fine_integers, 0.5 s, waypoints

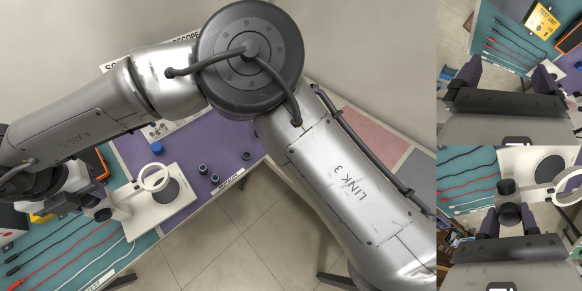R 428 186 207, 0 0 -100, 18 -98 0, 41. L 460 459 254, 0 0 -100, 56 -83 0, 94. Base. Camera 222 -29 576, 48 -22 -85, -42 -91 0
42793,18640,20715,31265,2883,22,4120,46021,45924,25381,-30021,-9232,16,9400,0,0,0

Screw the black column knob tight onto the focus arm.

42779,18654,20538,28129,-13960,41,3902,46076,45921,25423,-30057,-9016,-13,9400,-37,-11,3
